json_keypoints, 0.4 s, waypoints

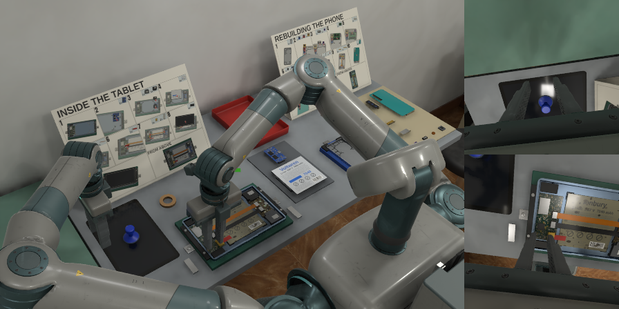R 420 138 46, 1 1 -100, 0 -100 -1, 24. L 581 372 70, -1 0 -100, 100 0 -1, 50. Camera -208 574 1022, 59 -46 -66, -59 -81 3
{"right": {"points": [418.8, 137.2, 166.3, 419.6, 159.8, 46.4, 419.7, 116.1, 46.2]}, "left": {"points": [582.0, 371.9, 189.7, 616.6, 372.5, 69.5, 546.1, 372.4, 69.9]}}

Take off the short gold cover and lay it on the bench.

{"right": {"points": [420.1, 118.0, 150.1, 420.5, 139.9, 30.1, 420.5, 96.1, 30.1]}, "left": {"points": [581.7, 372.6, 189.5, 616.5, 373.3, 69.3, 546.0, 373.2, 69.6]}}
